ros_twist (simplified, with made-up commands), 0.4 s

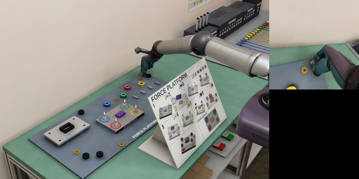R 823 -205 24, 14 16 -98, 76 -65 0, 1, tips 15 34 124, 16 57 125, 6 44 71, -10 40 63, -21 39 57. Base. Camera -165 1119 951, 52 -67 -53, -78 -62 1

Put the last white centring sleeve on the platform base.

twist: {linear: {x: -0.002, y: 0.000, z: 0.049}, angular: {x: 0.00, y: 0.00, z: 0.00}}
gripper: {position: 0.000}
thumb: {thumb_x: 0.000, thumb_y: 0.003, thumb_z: 0.001}
index: {index_x: 0.000, index_y: 0.000, index_z: 0.000}
middle: {middle_x: 0.000, middle_y: 0.001, middle_z: -0.009}
ring: {ring_x: 0.000, ring_y: 0.000, ring_z: -0.010}
little: {little_x: -0.001, little_y: 0.002, little_z: -0.008}
cmd_vel: {linear: {x: 0.000, y: 0.000}, angular: {z: 0.000}}
